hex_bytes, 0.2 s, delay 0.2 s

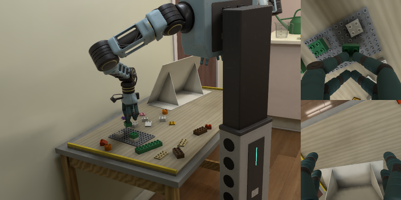R 315 417 1831, 0 100 0, -80 0 -60, 112, tips 19 -66 131, 19 66 131, -19 66 131, -19 -66 131. L -134 603 1512, 0 100 1, -39 -1 92, 5, tips 19 10 130, 19 -11 130, -19 -7 129, -19 7 129. Base. Camera 1465, -2 32 95, 100 7 0

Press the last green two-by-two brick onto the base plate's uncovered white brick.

80080080080080080000080080080080080080080080080080080080088A84F8567F080B63DFFF800800800800800800800800800800800800800800800
